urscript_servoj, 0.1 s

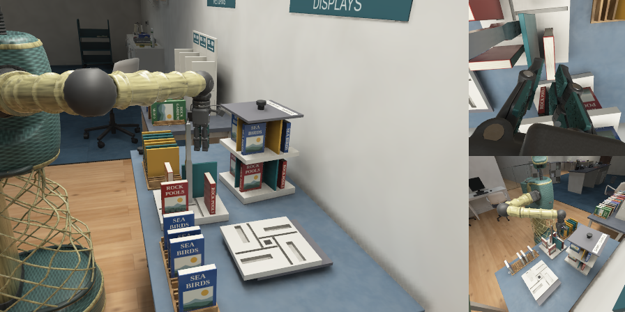R joints 116 65 62 111 -82 -82 -110, 677 -375 236, 1 1 -100, 45 89 1, 21. Torso joints 603. Base. Camera 275 -1562 725, 38 84 -39, 92 -40 4
servoj([2.0214, 1.1288, 1.0906, 1.9439, -1.4227, -1.4286, -1.9189])
rq_move(208)
set_torso([0.603])
set_base([0.000, 0.000, 0.0000])

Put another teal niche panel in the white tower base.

servoj([2.0179, 1.1021, 1.0937, 1.9898, -1.4171, -1.4135, -1.4864])
set_base([0.000, 0.000, -0.0006])
